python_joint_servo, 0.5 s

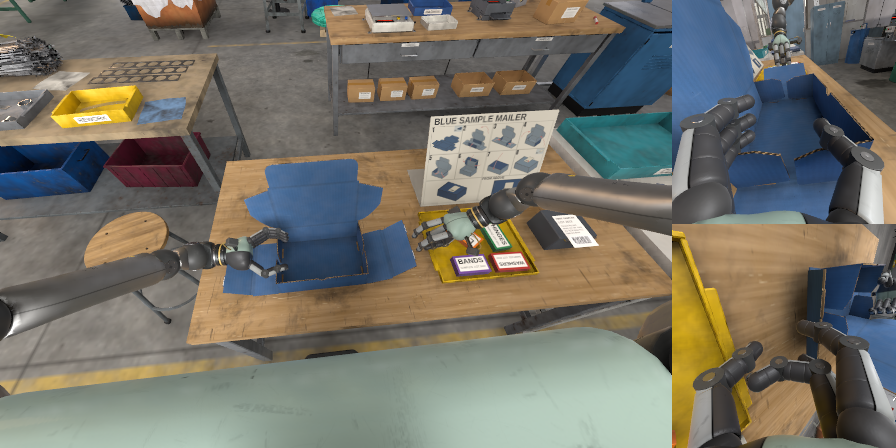R joints 81 69 -117 91 -36 38 27, 455 -308 845, -1 71 -70, -1 70 71, 0, tips 0 -35 145, 23 23 147, 0 -21 98, -23 23 146. L joints 49 55 -97 86 0 54 122, 456 108 873, 0 -99 -10, -98 2 -21, 67, tips 0 44 144, 23 -41 147, 0 -41 147, -23 -42 145. Torso joints 772. Base. Head -6 56. Camera 123 -9 1486, 56 -6 -83, -10 -99 0
right.servo_j([1.415, 1.205, -2.048, 1.588, -0.627, 0.665, 0.466])
right.gripper.move(0.000)
right.move_thumb(0.000, -0.035, 0.145)
right.move_index(0.023, 0.023, 0.147)
right.move_middle(0.000, -0.021, 0.098)
right.move_ring(-0.023, 0.023, 0.146)
left.servo_j([0.860, 0.954, -1.690, 1.508, 0.005, 0.945, 2.121])
left.gripper.move(0.067)
left.move_thumb(0.000, 0.044, 0.144)
left.move_index(0.023, -0.041, 0.147)
left.move_middle(0.000, -0.041, 0.147)
left.move_ring(-0.023, -0.042, 0.145)
torso.move(0.772)
base.move(0.000, 0.000, 0.000)
head.move(-0.105, 0.976)

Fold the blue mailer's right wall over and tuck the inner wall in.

right.servo_j([1.299, 1.153, -2.008, 1.604, -0.427, 0.724, 0.577])
right.move_thumb(0.000, -0.034, 0.145)
right.move_index(0.023, 0.024, 0.147)
right.move_middle(0.000, -0.022, 0.098)
right.move_ring(-0.023, 0.024, 0.147)
left.servo_j([0.836, 0.941, -1.687, 1.478, 0.014, 0.962, 2.131])
left.gripper.move(0.071)
left.move_thumb(0.000, 0.049, 0.144)
left.move_ring(-0.023, -0.041, 0.145)
head.move(-0.103, 0.976)
